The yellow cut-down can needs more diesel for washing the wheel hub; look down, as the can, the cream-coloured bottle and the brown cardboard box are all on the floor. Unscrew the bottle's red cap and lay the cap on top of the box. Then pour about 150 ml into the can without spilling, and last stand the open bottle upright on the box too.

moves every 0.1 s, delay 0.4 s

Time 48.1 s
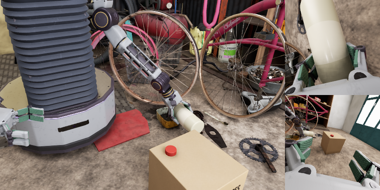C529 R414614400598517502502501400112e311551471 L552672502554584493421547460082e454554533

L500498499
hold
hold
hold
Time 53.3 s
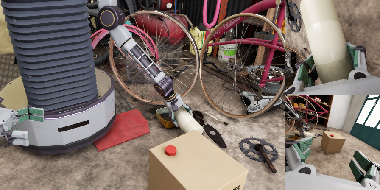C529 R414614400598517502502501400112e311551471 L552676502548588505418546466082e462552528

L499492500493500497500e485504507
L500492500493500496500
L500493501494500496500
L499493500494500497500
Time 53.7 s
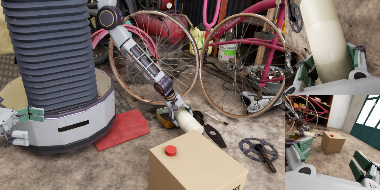C529 R414614400598517502502501400112e311551471 L552675502549587502419546465082e461552528

L499495500496500498500
L500496500497500499500
hold
hold
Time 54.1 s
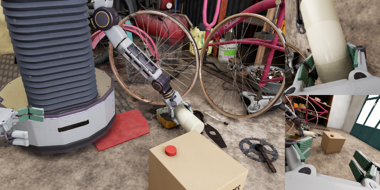C529 R414614400598517502502501400112e311551471 L552672502553584494421547461082e455553531

hold
hold
hold
L500499500500500500500
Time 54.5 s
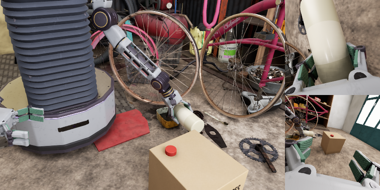C529 R414614400598517502502501400112e311551471 L552672502554584492422547459082e454554533

L500500500501500500500
L500501500502500501500
L500502500504500502500
L500503500505500503500
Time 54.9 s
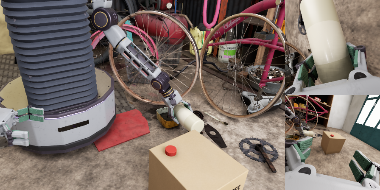C529 R414614400598517502502501400112e311551471 L552672502554584492422547459082e454554533

L500504499506500503500
L500504500506500503500
L500503500504500502500
L500501500502500501500
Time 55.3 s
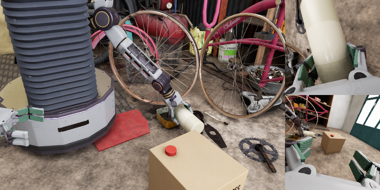C529 R414614400598517502502501400112e311551471 L552673502552585496420547462082e456553531

L500500500
L499499500500500500500
hold
hold
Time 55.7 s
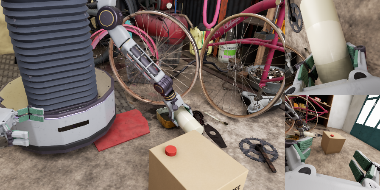C529 R414614400598517502502501400112e311551471 L552675502548587503418546465082e461552527

hold
hold
hold
hold
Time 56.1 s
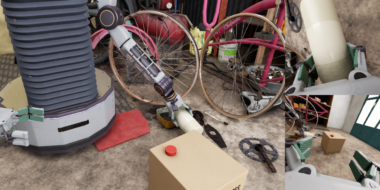C529 R414614400598517502502501400112e311551471 L552676502548588504418546466082e462552527

hold
hold
hold
hold
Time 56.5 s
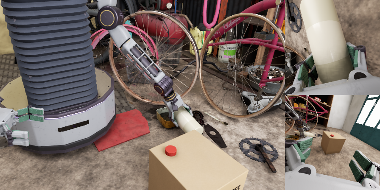C529 R414614400598517502502501400112e311551471 L552676502548588504418546466082e462552527

hold
hold
hold
hold
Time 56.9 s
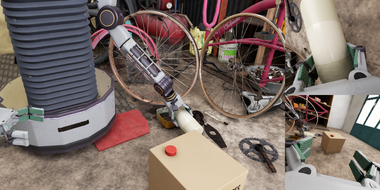C529 R414614400598517502502501400112e311551471 L552676502548588504418546466082e462552527

hold
hold
hold
hold
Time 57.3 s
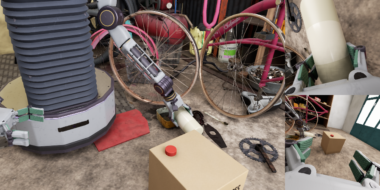C529 R414614400598517502502501400112e311551471 L552676502548588504418546466082e462552527

hold
hold
hold
hold
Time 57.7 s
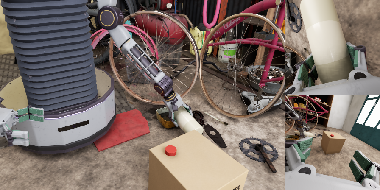C529 R414614400598517502502501400112e311551471 L552676502548588504418546466082e462552527

L500498500502500501500
L500497501505500502500
L500492501509500504500
L499487502512500507500
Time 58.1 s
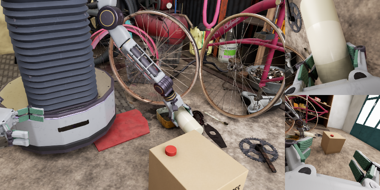C529 R414614400598517502502501400112e311551471 L552676502548588504418546466082e462552527

L499483502515500508500
L499480503516500507500
L501476501516502505500
L503472499514506503500e495499489
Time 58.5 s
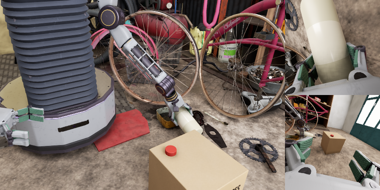C529 R414614400598517502502501400112e311551471 L552674502543589513416545471082e463551525

L506468493512511499500e485501492
L508466489510514496500e478504498
L510465485509515494500e481505504
L510465484509515494500e486506511
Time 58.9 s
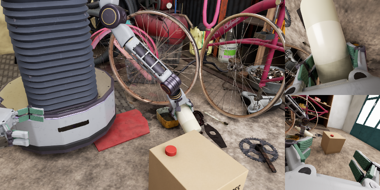C529 R414614400598517502502501400112e311551471 L552666503535587534411542484082e465549520

L510465482508516494500e491507517
L510466481508516494500e494505516
L509467479508515494500e495503509
L508467477508515494500e494502504
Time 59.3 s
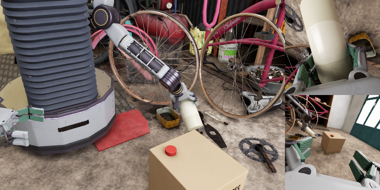C529 R414614400598517502502501400112e311551471 L555651498547579539412547510082e458550519

L507468476508516495500
L507469475509516495500
L506470473509516494500
L505472472508515494500
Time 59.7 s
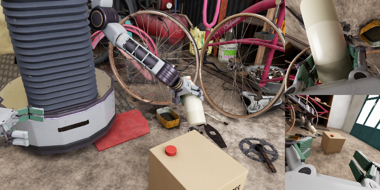C529 R414614400598517502502501400112e311550471 L559637489562570536422550536082e454552525

L504473471508515494500
L504474470508516495500
L502475468508516495500
L501476467508515494500
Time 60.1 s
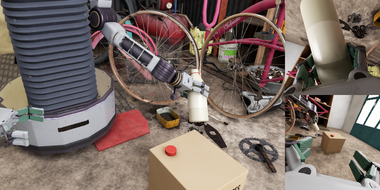C529 R414614400598517502502501400112e311550471 L562624478575560529437549561082e452552526

L499479466508515495500
L498481466508516495500
L497482465508516495500
L496483464508516495500
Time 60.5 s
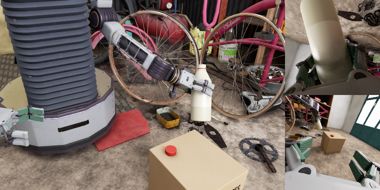C529 R414614400598517502502501400112e311550471 L563614464585550518458543580082e453553527

L494485463508516495500
L492488463508516495500
L491489462508516495500
L490490462509516495500
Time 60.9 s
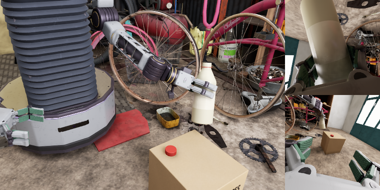C529 R414614400598517502502501400112e311550471 L562606449591542503481534592082e455552526

L488491463509516495500e504498490
L487492462508516495500
L485495463508515496500
L485497465508514496500
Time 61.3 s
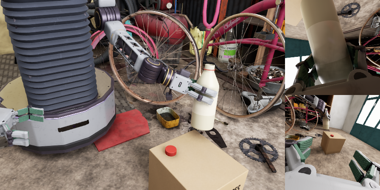C529 R414614400598517502502501400112e311550471 L558601430592535484509519598082e459551523

L487506472506512497500
L491514481504509498500
L496514492502505499500
L499510498
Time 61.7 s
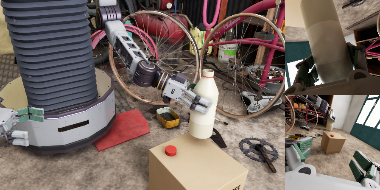C529 R414614400598517502502501400112e311551471 L553599415590531470529507595082e460550520

L500505501
hold
hold
hold
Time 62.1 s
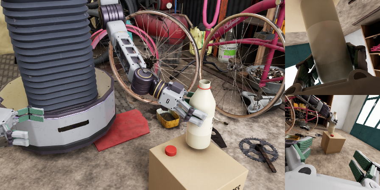C529 R414614400598517502502501400112e311551471 L550605408587530462540501592082e464548516

hold
L500499501
L500501501
L500502500
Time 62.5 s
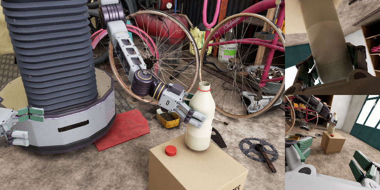C529 R414614400598517502502501400112e311550471 L550606408587531462540501592082e464548515

L501502500501500500500
L500501500
L500502501
L499503501
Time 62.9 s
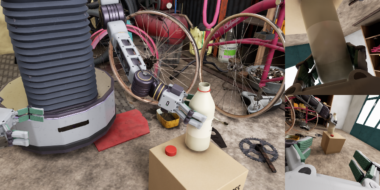C529 R414614400598517502502501400112e311550471 L550607408587531462540501592082e464548515

L500503501
L500502501
L500498501
hold
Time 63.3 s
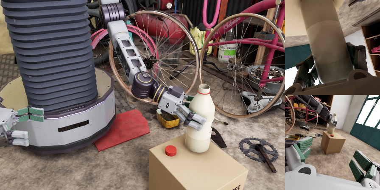C529 R414614400598517502502501400112e311550471 L550609408587531462540500592082e465547514

hold
hold
hold
hold
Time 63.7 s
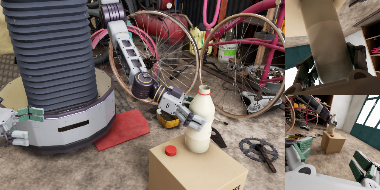C529 R414614400598517502502501400112e311550471 L550609408587532462540500592082e465547514

L500498501499500499530
hold
L500499501500500500500
hold
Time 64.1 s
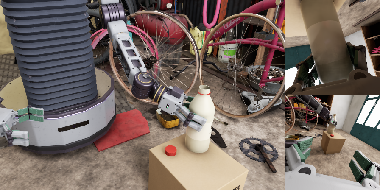C529 R414614400598517502502501400112e311551471 L550609408587532462540500592082e465547514

hold
hold
L498498501
L493496503
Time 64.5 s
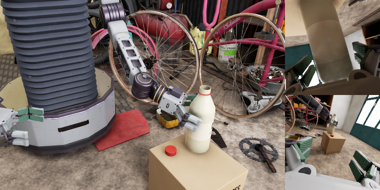C529 R414614400598517502502501400112e311550471 L550609408587531462540500592112e465547514

L486494507
L477491511
L471488514
L467487515
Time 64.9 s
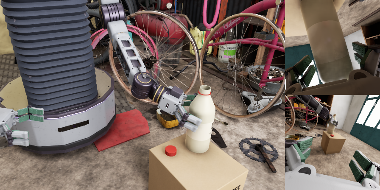C529 R414614400598517502502501400112e311551471 L549609408587531462540500592112e465547514

L468488514
L471489513
L477490510e489503516
L485493507e495502510
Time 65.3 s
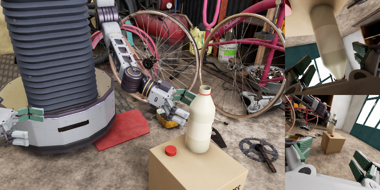C529 R414614400598517502502501400112e311551471 L539605413587531462540500592112e458551522

L492496504
hold
hold
hold
